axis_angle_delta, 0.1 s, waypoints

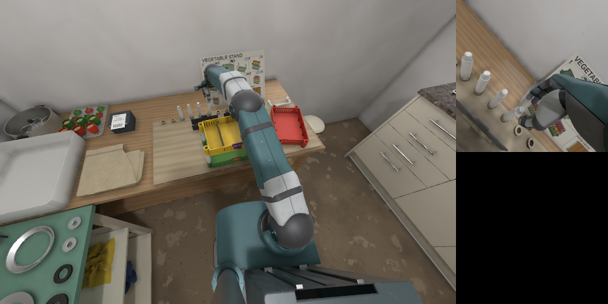R 788 240 151, -2 -1 -100, 96 29 -2, 37, tips 15 21 125, 24 73 126, 7 73 126. Base. Head -4 58. Camera 10 169 766, 53 -3 -84, -6 -100 0

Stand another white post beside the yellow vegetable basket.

position: 0.4 0.4 -0.8; rotation: 0.27 -0.95 -0.15 1.1; gripper: 3.7; thumb: 0.0 0.0 0.0; index: 0.0 0.0 0.0; middle: 0.0 0.0 0.0
base: 0.0 0.0 0.0
